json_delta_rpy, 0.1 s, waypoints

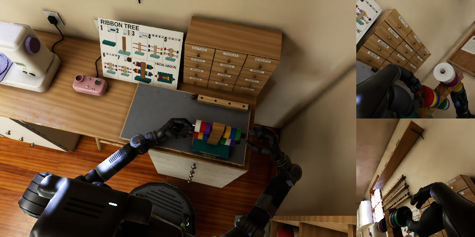R 461 -273 208, -10 99 3, 69 5 72, 30, tips 15 25 124, 24 69 125, 6 69 125, -10 40 66, -21 39 60. L 426 -36 129, 14 -99 -1, -95 -13 -27, 15, tips 16 -31 124, 24 -60 126, 7 -62 125, -10 -43 56, -22 -41 51. Base. Camera 100 -119 1059, 36 15 -92, 38 -93 0

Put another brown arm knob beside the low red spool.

{"right": {"position": {"x": -0.2, "y": -0.1, "z": 0.1}, "rotation": {"roll": -0.1, "pitch": 0.1, "yaw": 0.0}, "thumb": {"thumb_x": -0.7, "thumb_y": -0.6, "thumb_z": 0.0}, "index": {"index_x": 0.0, "index_y": 0.1, "index_z": 0.0}, "middle": {"middle_x": 0.0, "middle_y": -0.3, "middle_z": 0.0}, "ring": {"ring_x": -0.1, "ring_y": 0.1, "ring_z": -0.2}, "little": {"little_x": 0.4, "little_y": 0.1, "little_z": -0.5}}, "left": {"position": {"x": 0.3, "y": -0.7, "z": -0.8}, "rotation": {"roll": 0.4, "pitch": 0.1, "yaw": 0.5}, "grip": 0.00, "thumb": {"thumb_x": 0.0, "thumb_y": -1.2, "thumb_z": -0.6}, "index": {"index_x": -0.6, "index_y": 0.5, "index_z": -0.5}, "middle": {"middle_x": 0.0, "middle_y": 0.0, "middle_z": -0.5}, "ring": {"ring_x": -0.3, "ring_y": 0.6, "ring_z": 0.2}, "little": {"little_x": 0.6, "little_y": 0.4, "little_z": 0.9}}, "base": {"forward": 0.0, "left": 0.1, "turn_left": 0.0}}
